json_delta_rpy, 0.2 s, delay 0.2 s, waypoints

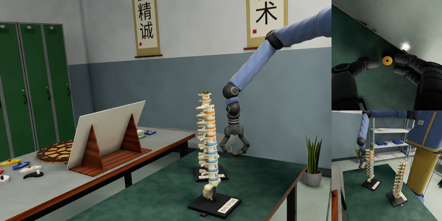R 618 -429 15, 0 0 -100, -97 -26 0, 33, tips 0 -28 158, 15 27 160, -15 27 160. Base. Camera 304 1236 596, 39 -90 -18, -92 -38 -7

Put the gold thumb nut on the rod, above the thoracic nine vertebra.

{"arm": {"position": {"x": 0.6, "y": -0.4, "z": -8.5}, "rotation": {"roll": 0.0, "pitch": -0.2, "yaw": 0.0}, "thumb": {"thumb_x": 0.0, "thumb_y": 0.1, "thumb_z": 0.0}, "index": {"index_x": 0.0, "index_y": -1.6, "index_z": 0.0}, "middle": {"middle_x": 0.0, "middle_y": -1.5, "middle_z": 0.0}}, "base": {"forward": 0.2, "left": -0.4, "turn_left": 0.0}}
